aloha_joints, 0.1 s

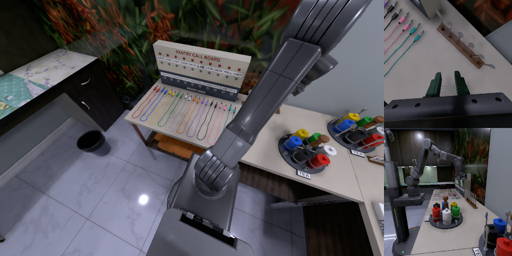R joints 23 41 69 17 65 -78, 594 -230 200, 18 20 -96, 76 -65 0, 28. Torso joints 469. Base. Camera -101 25 699, 53 21 -82, 37 -93 0
[0.399, 0.722, 1.202, 0.288, 1.143, -1.367, 0.25, 0.469, 0.000, 0.000, 0.000]

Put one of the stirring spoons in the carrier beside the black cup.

[0.355, 0.763, 1.144, 0.338, 1.190, -1.489, 0.25, 0.469, 0.000, 0.000, 0.000]
